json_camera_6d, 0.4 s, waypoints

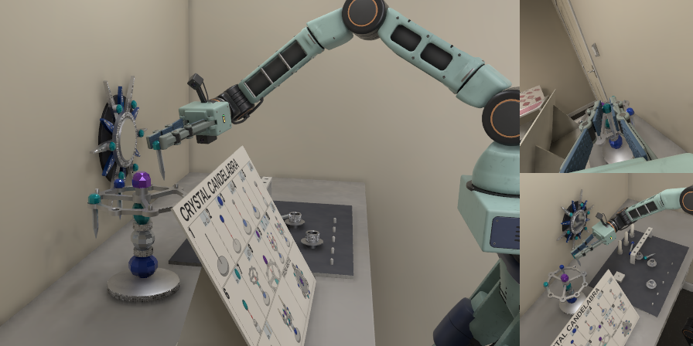R -191 -64 1130, -49 35 -80, -87 -7 49, 18. Base. Camera 1268, 2 -97 -23
{"arm": {"position": [-0.191, -0.064, 1.130], "rotation": [-0.119, -0.932, -0.341, -0.866, -0.070, 0.495], "gripper": 0.018}, "base": [0.000, 0.000, 0.000]}

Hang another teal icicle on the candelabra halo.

{"arm": {"position": [-0.207, -0.069, 1.125], "rotation": [-0.001, -0.958, -0.287, -0.876, -0.138, 0.462], "gripper": 0.013}, "base": [0.000, 0.000, 0.000]}
